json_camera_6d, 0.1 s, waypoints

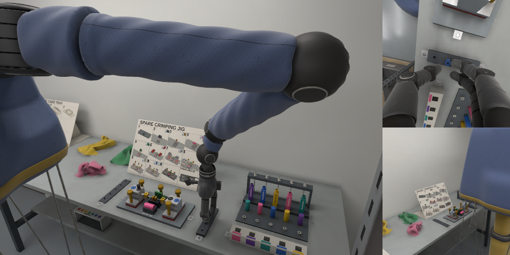R 64 334 963, 3 92 39, 26 -39 89, 19, tips 0 -22 177, 15 20 178, -15 20 178. Base. Camera 1543, -3 -92 -38
{"arm": {"position": [0.064, 0.334, 0.963], "rotation": [-0.966, -0.072, 0.248, 0.256, -0.385, 0.887], "gripper": 0.019, "thumb": [0.000, -0.022, 0.177], "index": [0.015, 0.020, 0.178], "middle": [-0.015, 0.020, 0.178]}, "base": [0.000, 0.000, 0.000]}

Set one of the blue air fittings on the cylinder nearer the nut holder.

{"arm": {"position": [0.064, 0.349, 0.969], "rotation": [-0.966, -0.072, 0.247, 0.256, -0.385, 0.887], "gripper": 0.018, "thumb": [0.000, -0.022, 0.177], "index": [0.015, 0.020, 0.178], "middle": [-0.015, 0.020, 0.178]}, "base": [0.000, 0.000, 0.000]}
